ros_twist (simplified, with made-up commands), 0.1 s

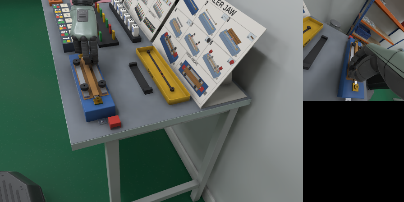R 605 29 875, 1 0 -100, -43 -90 -1, 16, tips 19 40 148, 31 75 150, 8 75 150, -13 51 69. Base. Camera 375 -690 1361, 42 60 -68, 86 -51 7

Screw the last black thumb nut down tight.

twist: {linear: {x: 0.000, y: 0.000, z: 0.000}, angular: {x: 0.00, y: 0.04, z: -0.13}}
gripper: {position: 0.015}
thumb: {thumb_x: -0.007, thumb_y: -0.015, thumb_z: 0.000}
index: {index_x: 0.000, index_y: 0.011, index_z: 0.000}
middle: {middle_x: 0.000, middle_y: 0.017, middle_z: 0.001}
ring: {ring_x: 0.000, ring_y: 0.000, ring_z: 0.000}
cmd_vel: {linear: {x: 0.000, y: 0.000}, angular: {z: 0.00}}
